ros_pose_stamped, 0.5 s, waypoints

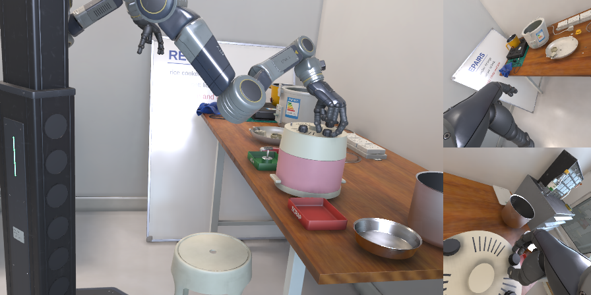R 426 -546 208, -1 0 -100, -7 -100 0, 32, tips 15 23 124, 24 70 126, 6 71 125, -10 40 66, -21 39 59. L 514 217 348, 0 0 -100, -100 0 0, 96, tips 15 12 123, 23 -106 124, 6 -106 125, -10 -40 66, -21 -39 60. Base. Camera -701 -907 460, 81 51 -28, 55 -83 9
right_pose: {position: {x: 0.4258, y: -0.5456, z: 0.2081}, orientation: {x: -0.999, y: 0.034, z: 0.003, w: 0.001}}
right_gripper: {position: 0.0319}
right_thumb: {thumb_x: 0.0149, thumb_y: 0.0233, thumb_z: 0.1245}
right_index: {index_x: 0.0240, index_y: 0.0699, index_z: 0.1257}
right_middle: {middle_x: 0.0059, middle_y: 0.0705, middle_z: 0.1251}
right_ring: {ring_x: -0.0099, ring_y: 0.0402, ring_z: 0.0659}
right_little: {little_x: -0.0213, little_y: 0.0390, little_z: 0.0594}
left_pose: {position: {x: 0.5136, y: 0.2170, z: 0.3482}, orientation: {x: 0.707, y: -0.707, z: -0.001, w: 0.001}}
left_gripper: {position: 0.0960}
left_thumb: {thumb_x: 0.0151, thumb_y: 0.0123, thumb_z: 0.1230}
left_index: {index_x: 0.0232, index_y: -0.1055, index_z: 0.1243}
left_middle: {middle_x: 0.0059, middle_y: -0.1062, middle_z: 0.1253}
left_ring: {ring_x: -0.0100, ring_y: -0.0403, ring_z: 0.0664}
left_little: {little_x: -0.0210, little_y: -0.0386, little_z: 0.0599}
base: {forward: 0.0000, left: 0.0000, turn_left: 0.000}

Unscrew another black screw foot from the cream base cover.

right_pose: {position: {x: 0.4256, y: -0.5456, z: 0.2080}, orientation: {x: -0.999, y: 0.034, z: 0.003, w: 0.001}}
right_gripper: {position: 0.0057}
right_thumb: {thumb_x: 0.0155, thumb_y: 0.0359, thumb_z: 0.1221}
right_index: {index_x: 0.0232, index_y: 0.0589, index_z: 0.1240}
right_middle: {middle_x: 0.0060, middle_y: 0.0628, middle_z: 0.1237}
right_ring: {ring_x: -0.0099, ring_y: 0.0402, ring_z: 0.0639}
right_little: {little_x: -0.0208, little_y: 0.0390, little_z: 0.0575}
left_pose: {position: {x: 0.5135, y: 0.2170, z: 0.3483}, orientation: {x: 0.707, y: -0.707, z: -0.001, w: 0.001}}
left_thumb: {thumb_x: 0.0151, thumb_y: 0.0120, thumb_z: 0.1231}
left_index: {index_x: 0.0231, index_y: -0.1057, index_z: 0.1242}
left_middle: {middle_x: 0.0060, middle_y: -0.1062, middle_z: 0.1253}
left_ring: {ring_x: -0.0101, ring_y: -0.0405, ring_z: 0.0663}
left_little: {little_x: -0.0207, little_y: -0.0385, little_z: 0.0599}
